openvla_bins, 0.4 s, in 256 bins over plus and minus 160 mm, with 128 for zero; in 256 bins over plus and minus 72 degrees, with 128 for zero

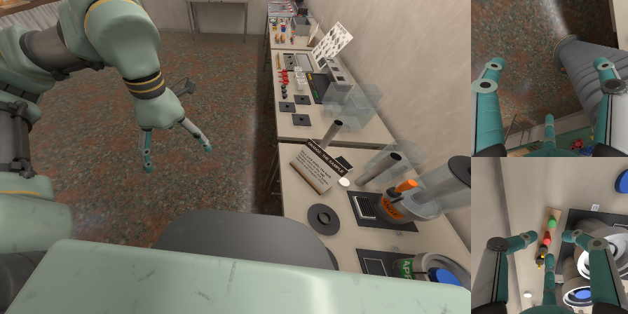R 731 521 294, 0 59 81, -87 -40 29, 45, tips 0 -31 146, 27 16 147, -27 15 147. L -152 -30 398, 0 59 81, 100 8 -6, 142, tips 0 82 147, 71 -41 147, -71 -41 147. Base. Camera 1525, 0 -59 -81

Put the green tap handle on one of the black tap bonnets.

127 146 144 128 111 106 81 128 128 128 128 128 128 128 128 128 128 128 128 128 128 128 255 128 128 128 128 128 128 128 128 128 128 128 128
